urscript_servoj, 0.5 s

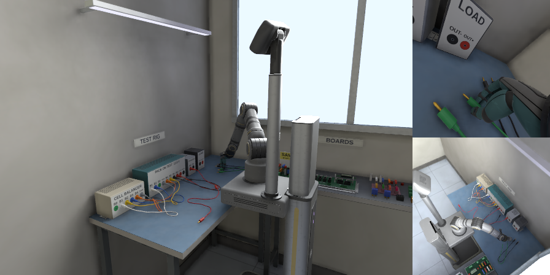R joints 56 44 10 104 -63 -5 55, 430 -335 12, 6 9 -99, 77 -63 -2, 8, tips 13 29 104, 17 50 105, 4 49 105. Torso joints 577. Base. Camera -375 1213 625, 50 -84 -22, -86 -51 -2
servoj([0.9742, 0.7746, 0.1697, 1.8109, -1.1025, -0.0940, 0.9605])
rq_move(230)
set_thumb([0.013, 0.029, 0.104])
set_index([0.017, 0.050, 0.105])
set_middle([0.004, 0.049, 0.105])
set_torso([0.577])
set_base([0.000, 0.000, 0.0000])

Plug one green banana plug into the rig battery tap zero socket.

servoj([1.4441, 0.7578, 0.6417, 1.8518, -1.1858, 0.1373, 0.8546])
rq_move(255)
set_thumb([0.014, 0.044, 0.099])
set_index([0.017, 0.038, 0.100])
set_middle([0.004, 0.043, 0.102])
set_base([0.000, 0.000, 0.0001])
